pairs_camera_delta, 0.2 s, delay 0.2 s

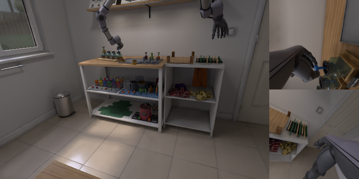R 629 -403 1110, 6 93 37, 78 -28 57, 96, tips 15 -12 123, 26 105 124, 5 106 125, -16 106 122, -40 102 103. L -211 -536 1893, -45 42 79, -66 44 -61, 17, tips 15 -31 125, 22 -65 125, 5 -62 125, -12 -42 59, -28 -39 53. Base. Camera 1206, -6 -93 -37

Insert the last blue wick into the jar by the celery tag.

R: position x=+0 y=+0 z=+0 | L: position x=+1 y=+21 z=+8 rotation rx=-0.2 ry=+0.0 rz=+0.0 grip=-3 thumb thumb_x=+0 thumb_y=-1 thumb_z=+0 index index_x=+0 index_y=+1 index_z=+0 middle middle_x=+0 middle_y=+2 middle_z=+0 ring ring_x=+0 ring_y=+0 ring_z=+0 little little_x=+0 little_y=+0 little_z=+1
